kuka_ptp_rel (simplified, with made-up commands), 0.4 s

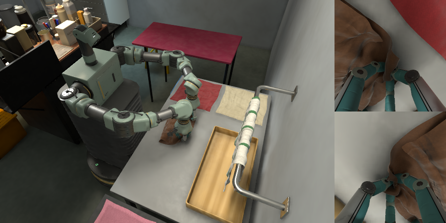R joints 98 14 -103 69 -109 99 80, 593 -73 796, 0 0 -100, -55 84 0, 11, tips 0 -1 147, 11 9 148, -22 13 143. L joints 88 21 -84 78 -131 116 88, 574 105 796, 0 0 -100, 34 94 0, 12, tips 0 0 146, 11 -9 147, -23 -14 144. Torso joints 198. Base. Camera 839 -731 1769, -31 61 -73, 91 41 -4

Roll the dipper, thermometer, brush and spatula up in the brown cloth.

R: PTP_REL {A1 2.38, A2 1.29, A3 0.40, A4 3.22, A5 0.52, A6 1.67, A7 1.02}
R: GRIP(16.1)
R: SET_middle({middle_x 1.6, middle_y -0.9, middle_z 0.5})
L: PTP_REL {A1 2.05, A2 0.62, A3 0.20, A4 2.27, A5 0.79, A6 1.97, A7 0.72}
L: GRIP(15.5)
